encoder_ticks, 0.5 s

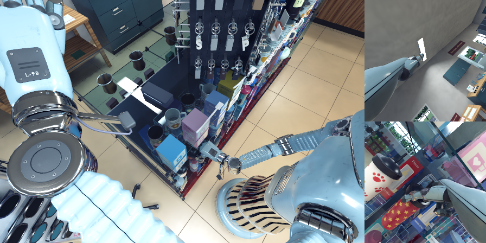R joints 16 10 -58 88 -55 -62 74, 495 38 453, 41 -14 -90, 91 10 40, 74, tips 77 61 112, 26 158 127, 6 145 129, -9 58 72, -21 59 66. L joints 145 72 -137 58 -146 -25 -91, 665 289 1260, 80 -17 -57, -47 40 -79, 54, tips 57 -141 61, 29 -204 87, 5 -218 91, -20 -206 88, -45 -176 76. Torso joints 507. Camera 301 339 1428, 35 -34 -87, -76 -64 -5
2233,2156,1390,3046,1428,1342,2889,74,77,61,112,26,158,127,6,145,129,-9,58,72,-21,59,66,3701,2869,490,2704,384,1761,1017,54,57,-141,61,29,-204,87,5,-218,91,-20,-206,88,-45,-176,76,507

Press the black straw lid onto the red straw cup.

2236,2162,1400,3059,1443,1348,2884,73,76,60,113,26,156,127,6,143,129,-10,58,73,-19,59,66,3701,2869,490,2704,384,1761,1017,54,57,-141,61,29,-204,87,5,-217,92,-20,-205,89,-45,-176,77,507
